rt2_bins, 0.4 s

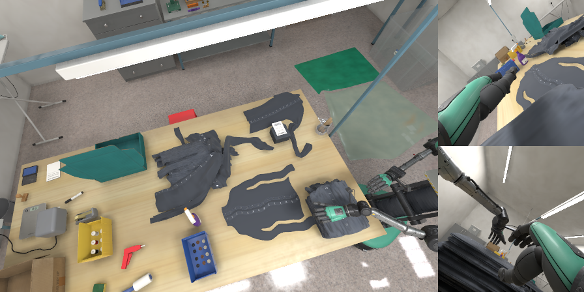R 409 -86 215, 86 28 -43, 41 13 90, 57, tips 15 11 124, 21 83 125, 4 83 125, -12 84 122, -27 85 109. L 732 -18 197, 43 -3 -90, -90 3 -43, 0, tips 64 -95 79, 23 -81 105, 5 -84 111, -13 -79 106, -32 -69 91. Base. Camera 1222 72 1450, 0 -44 -90, -99 15 -8

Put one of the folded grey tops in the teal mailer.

0 126 131 122 131 119 126 103 128 128 128 128 128 128 128 128 128 128 128 128 128 128 128 128 128 104 128 128 128 255 128 128 128 128 128 128 128 128 128 128 128 128 128 128 128 128 128 128
